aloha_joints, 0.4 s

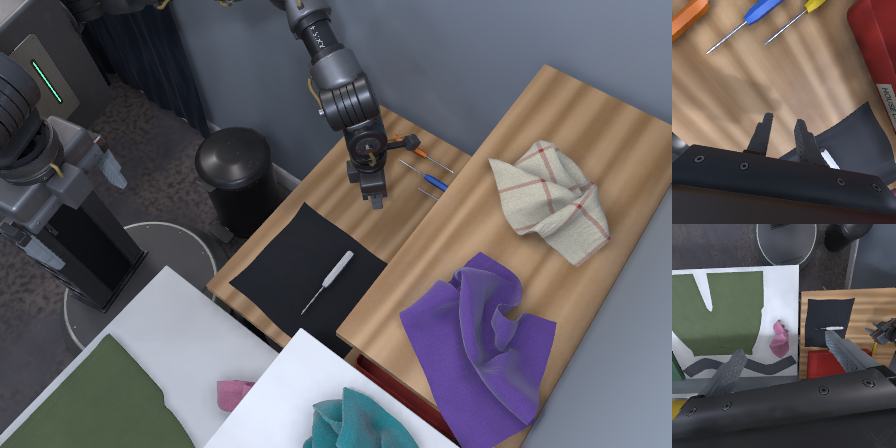R joints 168 4 -147 101 -26 68 -172, 438 -128 1277, 0 0 -100, 0 100 0, 110. L joints 100 23 -126 74 -57 10 -6, 651 277 866, 14 2 -99, 50 -86 5, 31. Torso joints 713. Base. Camera 858 -269 1842, -23 41 -88, 90 44 -3
[1.750, 0.404, -2.207, 1.298, -0.991, 0.176, -0.103, 0.28, 2.925, 0.062, -2.562, 1.766, -0.460, 1.187, -3.009, 1.00, 0.713, 0.000, 0.000, 0.000]

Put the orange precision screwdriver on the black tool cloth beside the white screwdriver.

[1.763, 0.531, -2.214, 1.320, -0.947, 0.144, -0.493, 0.28, 2.925, 0.061, -2.562, 1.766, -0.460, 1.187, -3.009, 1.00, 0.714, 0.000, 0.000, 0.000]
